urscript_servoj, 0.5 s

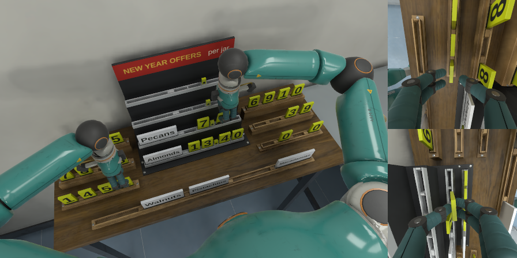R joints 116 56 -67 105 -86 96 75, 501 -93 156, 12 -1 -99, -99 0 -12, 3, tips 0 -8 145, 12 12 146, -12 12 146. L joints 110 90 -79 125 -80 83 58, 424 269 93, 0 0 -100, 100 -2 0, 24, tips 0 21 145, 12 -20 147, -12 -20 146. Torso joints 388. Base. Camera 56 124 803, 54 -14 -83, -31 -95 -4
servoj([2.0181, 0.9797, -1.1689, 1.8367, -1.4971, 1.6762, 1.3143]) # right
rq_move(249) # right
set_thumb([0.000, -0.008, 0.145]) # right
set_index([0.012, 0.012, 0.146]) # right
set_middle([-0.012, 0.012, 0.146]) # right
servoj([1.9216, 1.5739, -1.3827, 2.1740, -1.3911, 1.4403, 1.0095]) # left
rq_move(207) # left
set_thumb([0.000, 0.021, 0.145]) # left
set_index([0.012, -0.020, 0.147]) # left
set_middle([-0.012, -0.020, 0.146]) # left
set_torso([0.388])
set_base([0.000, 0.000, 0.0000])

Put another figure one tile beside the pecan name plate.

servoj([1.9971, 0.9448, -1.1934, 1.7703, -1.5084, 1.6764, 1.3145]) # right
rq_move(255) # right
set_thumb([0.000, 0.005, 0.138]) # right
set_index([0.012, 0.000, 0.142]) # right
set_middle([-0.012, 0.002, 0.142]) # right
servoj([1.8662, 1.5596, -1.4033, 2.1866, -1.4520, 1.3886, 1.0263]) # left
rq_move(234) # left
set_thumb([0.000, 0.014, 0.145]) # left
set_index([0.012, -0.011, 0.147]) # left
set_middle([-0.012, -0.013, 0.146]) # left
set_base([0.000, 0.000, -0.0001])
